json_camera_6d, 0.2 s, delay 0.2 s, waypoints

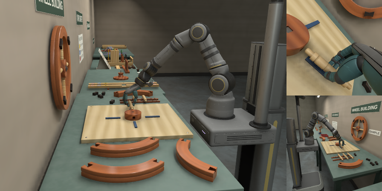R -69 48 1414, -1 97 26, -99 2 -14, 14, tips 13 24 104, 18 51 106, 3 52 105. Base. Camera 463, 1 -97 -26
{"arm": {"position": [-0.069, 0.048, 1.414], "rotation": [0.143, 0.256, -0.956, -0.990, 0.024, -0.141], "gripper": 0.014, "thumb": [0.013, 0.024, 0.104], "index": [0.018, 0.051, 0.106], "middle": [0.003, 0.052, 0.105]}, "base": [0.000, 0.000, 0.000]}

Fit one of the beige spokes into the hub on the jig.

{"arm": {"position": [-0.070, 0.059, 1.416], "rotation": [0.144, 0.259, -0.955, -0.990, 0.024, -0.142], "gripper": 0.000, "thumb": [0.014, 0.034, 0.102], "index": [0.018, 0.044, 0.103], "middle": [0.004, 0.049, 0.104]}, "base": [0.000, 0.000, 0.000]}
